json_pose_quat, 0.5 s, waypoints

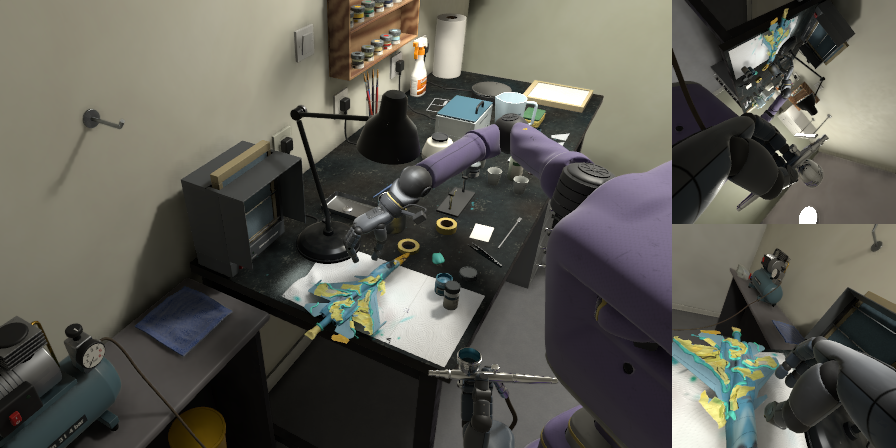R 454 -507 90, 18 10 -98, 96 -25 15, 31, tips 17 17 106, 26 63 107, 7 63 107. L 580 55 346, -23 -46 86, 45 73 52, 4, tips 17 -30 105, 26 -50 106, 7 -50 106. Camera 905 391 891, -32 -75 -58, -91 40 -2
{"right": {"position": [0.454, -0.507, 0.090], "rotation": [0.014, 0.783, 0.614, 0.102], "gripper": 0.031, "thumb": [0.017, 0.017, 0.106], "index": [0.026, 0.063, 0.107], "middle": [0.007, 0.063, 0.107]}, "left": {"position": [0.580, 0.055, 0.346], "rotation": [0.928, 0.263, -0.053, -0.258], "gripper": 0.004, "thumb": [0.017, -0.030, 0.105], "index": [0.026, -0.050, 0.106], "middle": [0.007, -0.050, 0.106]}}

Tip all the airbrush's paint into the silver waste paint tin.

{"right": {"position": [0.485, -0.392, 0.117], "rotation": [-0.006, 0.689, 0.702, 0.182], "gripper": 0.030, "thumb": [0.017, 0.017, 0.105], "index": [0.026, 0.063, 0.106], "middle": [0.007, 0.063, 0.106]}, "left": {"rotation": [0.928, 0.263, -0.053, -0.259], "gripper": 0.000, "thumb": [0.022, -0.064, 0.086], "index": [0.026, -0.024, 0.090], "middle": [0.007, -0.035, 0.099]}}
